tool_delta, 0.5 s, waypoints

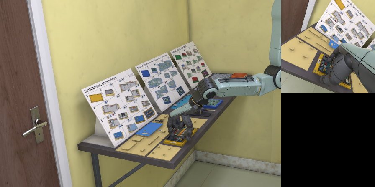R 124 616 1349, -3 100 1, -81 -3 59, 38, tips 19 17 149, 19 95 149, 8 52 90, -13 48 80. Base. Camera 649, -2 29 96, 100 9 0

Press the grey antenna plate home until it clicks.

R499499500503499499499t500501500i500500501m500500500r500500500 B500500500
